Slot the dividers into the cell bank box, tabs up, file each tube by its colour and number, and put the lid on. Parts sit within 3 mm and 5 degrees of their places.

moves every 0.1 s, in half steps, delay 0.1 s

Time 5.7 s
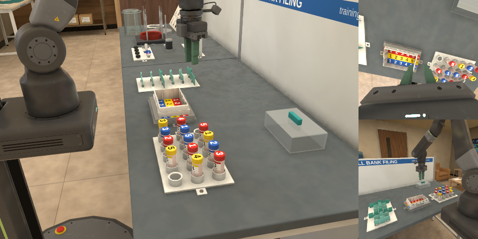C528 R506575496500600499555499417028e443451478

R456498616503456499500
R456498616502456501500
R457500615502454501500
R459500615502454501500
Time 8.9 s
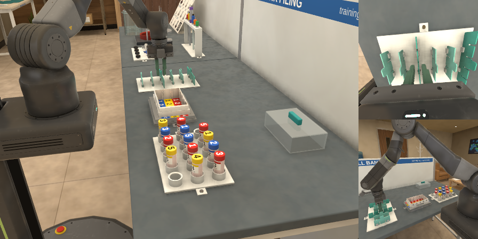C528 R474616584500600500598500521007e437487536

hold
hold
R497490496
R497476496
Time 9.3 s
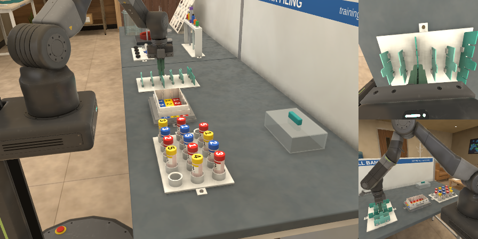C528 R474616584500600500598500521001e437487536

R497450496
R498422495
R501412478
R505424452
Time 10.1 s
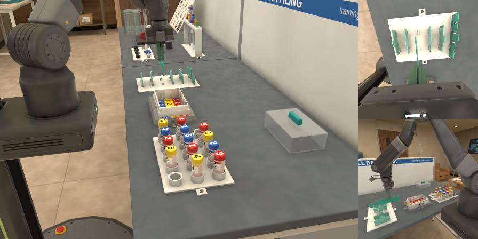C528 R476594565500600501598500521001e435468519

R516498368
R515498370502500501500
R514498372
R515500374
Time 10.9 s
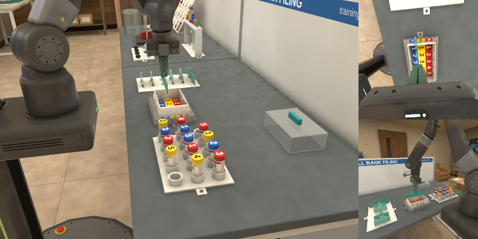C528 R483594514499600504598500521001e441455493

R501514474
R501526489
R501530498
R500524500
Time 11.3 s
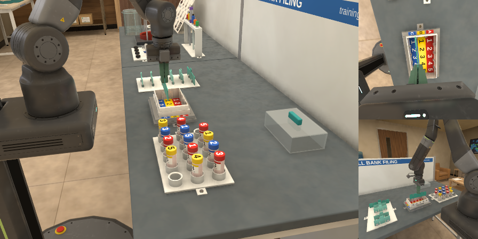C528 R483597509499600504598500520001e444456492

R498512499
R498504499
hold
hold
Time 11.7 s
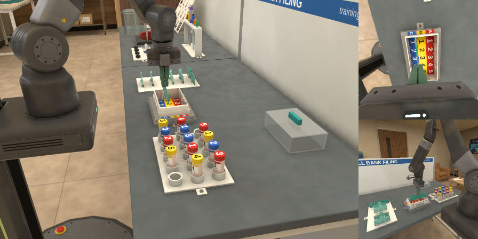C528 R483601510499600503598500520001e447458494

hold
R501506498
R501514498501498498500
R501514498
R499510497500500500500
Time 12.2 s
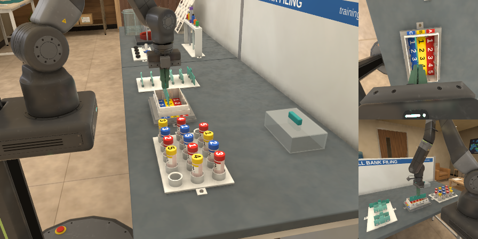C528 R484603509499600504598500521001e448459495

R499510497
R498512499498500499500
R497520501494500499500
R497528501494500499500
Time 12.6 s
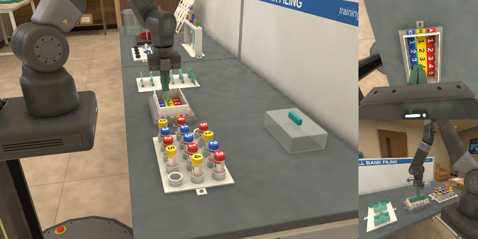C528 R484605509499600503598500520001e450461497

R500532500
R498528499
R498522499
R499514497
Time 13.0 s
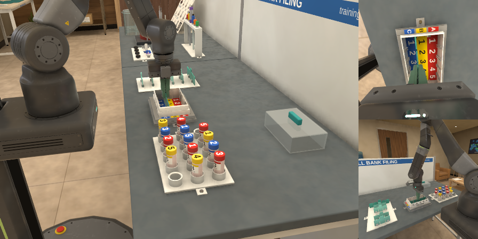C528 R484612510500600500598500520001e453466503

R499506497
hold
hold
R498500499500500500517
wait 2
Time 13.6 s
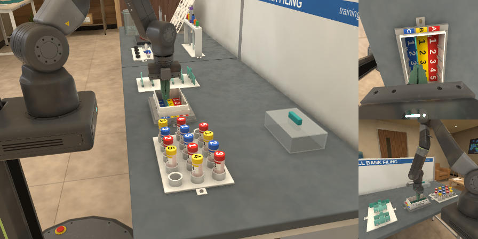C528 R484613510500600500598500520001e454467504

hold
hold
hold
R499490497
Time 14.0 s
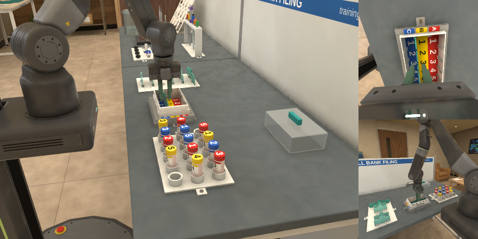C528 R484614510500600500598500520018e455467504

R499476497
R501456503
R503440512
R511442538
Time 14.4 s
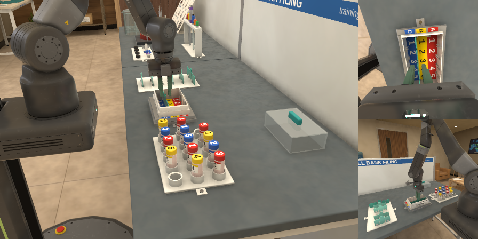C528 R484609510500600500598500520018e451464501

R520464569
R527484597
R532496615
R536498621
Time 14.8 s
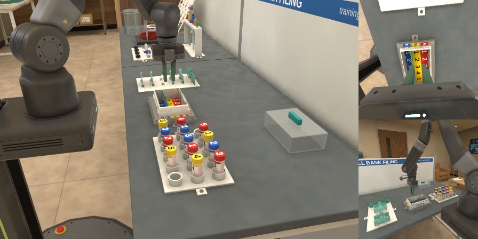C528 R488600524500600500598500520018e447462502

R537500624
R537498624
R537498624
R536498621
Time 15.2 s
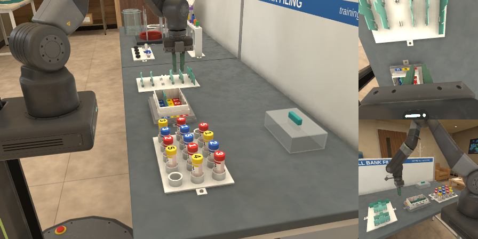C528 R496600551500600499598501520018e449471514

R534500620
R532504610
R527510597
R522524575
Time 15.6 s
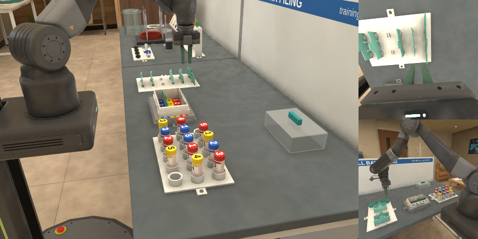C528 R503600575500600499598501520018e452484527

R515544553
R510554531
R505552513
R501540503
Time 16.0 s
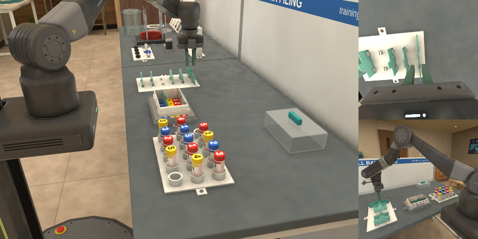C528 R507609590499600499598501520018e455498535

R498526499
R499512497
R499502497
hold
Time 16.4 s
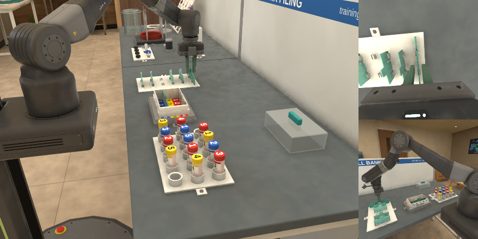C528 R507616591500600500598500520018e456502537

hold
R499498497500500500482
hold
hold
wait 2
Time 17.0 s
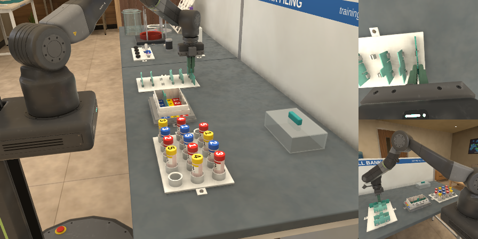C528 R508616591500600500598500520002e456502537

hold
R499490497
R499476497
R497452496
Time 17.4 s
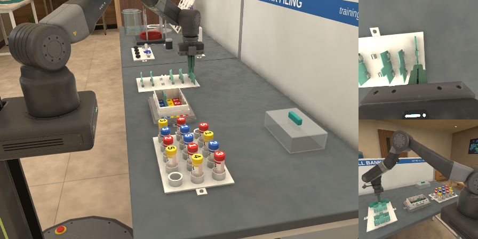C528 R508615591500600500598500520001e456502537

R497428496
R495416482
R490424460
R486444431
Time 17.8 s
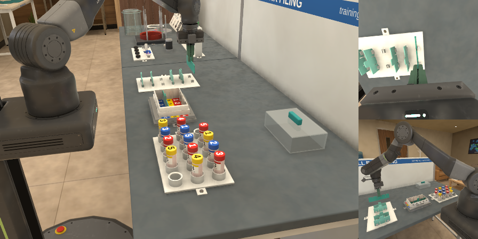C528 R507600588500600500598500520001e453493533

R480468406502500501500
R476486387
R476496378
R474498377501500498500
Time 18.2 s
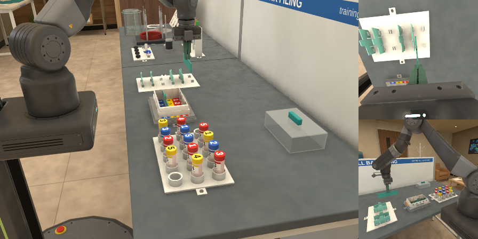C528 R503595571499600501598500520001e451478521

R474498377503500499500
R474498377
R475498375
R475498380
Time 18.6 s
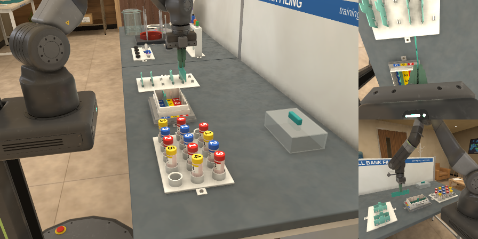C528 R498595544500600503598499520001e448466507

R476498387502500501500
R479498399
R482498416
R486500440
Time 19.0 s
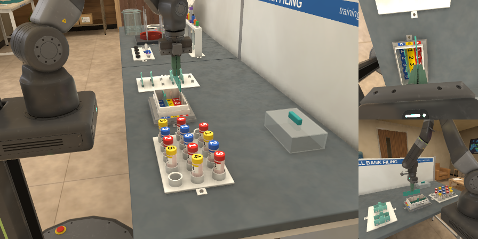C528 R493594518500600504598500520001e447459495

R491504463
R496514480
R497526492
R499528497
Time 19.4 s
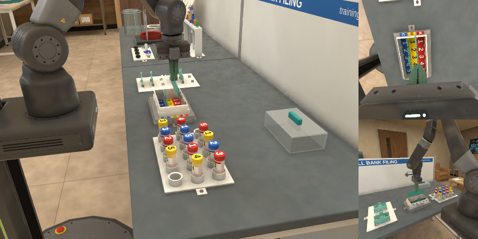C528 R492597511500600504598500521001e448458492

R499522497
R499512497
hold
hold
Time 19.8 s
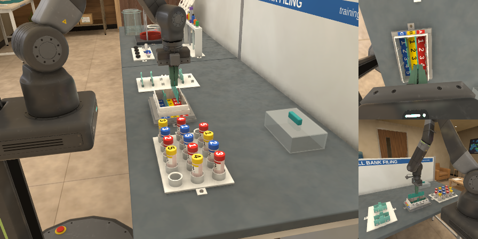C528 R492601511499600504598500521001e451460494

hold
R498508499
R498516499
R499514497
R500508496
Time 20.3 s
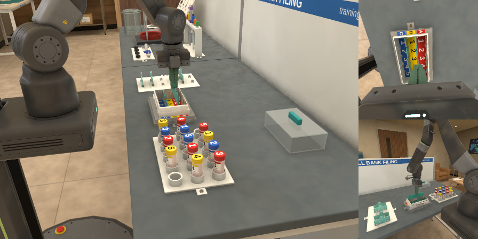C528 R492603511500600504598500520001e452461496

R499508497
R498512499498500499500
R497520501494500499500
R497528501494500499500
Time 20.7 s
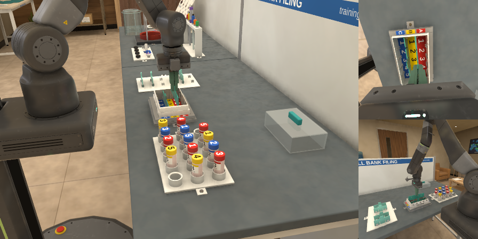C528 R492606511500600502598500520001e454463497

R499532502
R500530500
R499522497
R499514497
